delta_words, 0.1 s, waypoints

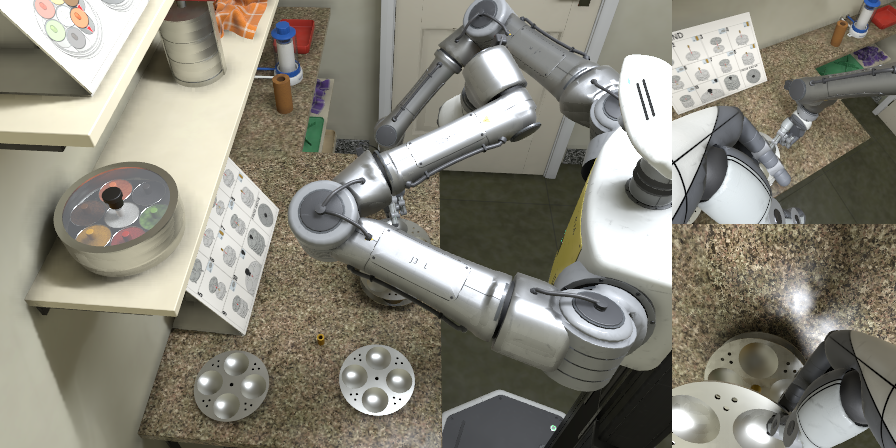R 105 1126 934, 15 28 -95, -6 96 27, 0, tips 17 44 134, 18 56 135, 7 48 67, -11 46 60. L 243 752 857, 54 78 32, 84 -47 -29, 13, tips 15 -30 134, 16 -71 136, 7 -47 80, -11 -44 71. Base. Camera 2141, -3 77 64, 100 4 0

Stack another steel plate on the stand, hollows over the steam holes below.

R right 1 down 13 tipaway 0t502532484i506470483m500499501r500500500 L right 1 away 1 open 1t500500500i500500500m500500500r500500500 B500500500
